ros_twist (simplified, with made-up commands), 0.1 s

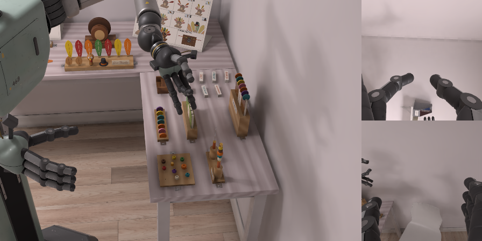R 476 -345 651, 89 43 -18, 44 -90 2, 126, tips 0 -75 145, 23 74 147, 0 74 147, -23 74 147. L 624 33 613, 74 -67 -7, 2 -8 100, 25, tips 0 22 145, 23 -98 133, 0 -20 146, -23 -98 133. Base. Camera 899 -936 1334, -22 73 -64, 95 31 3

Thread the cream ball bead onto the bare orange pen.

right_twist: {linear: {x: 0.000, y: 0.000, z: 0.000}, angular: {x: 0.00, y: 0.00, z: 0.00}}
right_gripper: {position: 0.126}
right_thumb: {thumb_x: 0.000, thumb_y: 0.000, thumb_z: 0.000}
right_index: {index_x: 0.000, index_y: 0.000, index_z: 0.000}
right_middle: {middle_x: 0.000, middle_y: 0.000, middle_z: 0.000}
right_ring: {ring_x: 0.000, ring_y: 0.000, ring_z: 0.000}
left_twist: {linear: {x: 0.027, y: 0.013, z: -0.048}, angular: {x: -0.79, y: 0.61, z: 0.47}}
left_gripper: {position: 0.025}
left_thumb: {thumb_x: 0.000, thumb_y: 0.000, thumb_z: 0.000}
left_index: {index_x: 0.000, index_y: 0.002, index_z: 0.011}
left_middle: {middle_x: 0.000, middle_y: 0.000, middle_z: 0.000}
left_ring: {ring_x: 0.000, ring_y: -0.018, ring_z: -0.010}
cmd_vel: {linear: {x: 0.000, y: 0.000}, angular: {z: 0.00}}
